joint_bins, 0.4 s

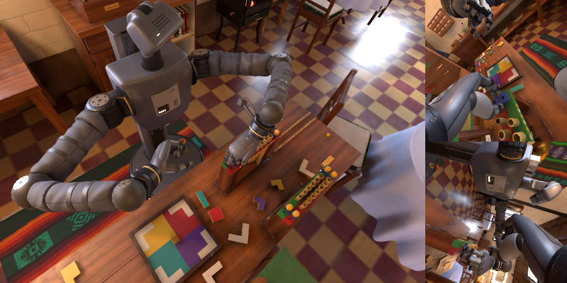R joints 99 62 -75 104 -18 75 46, 419 -122 1120, 31 84 -44, -93 35 2, 14, tips 15 27 124, 15 67 125, 6 43 74, -10 40 66, -21 39 60. L joints 107 35 -89 96 123 -65 -29, 488 30 1021, 1 -2 -100, -2 100 -2, 17, tips 14 -29 124, 24 -60 126, 6 -61 125, -10 -43 56, -22 -42 51. Torso joints 569. Base. Camera 685 -312 1730, -36 40 -84, 65 75 8

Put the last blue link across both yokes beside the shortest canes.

128 128 128 128 128 128 128 37 128 128 128 128 128 128 128 128 128 128 128 128 128 128 128 126 129 127 130 126 130 128 7 128 128 128 128 128 128 128 128 128 128 128 128 128 128 128 128 128 128 128
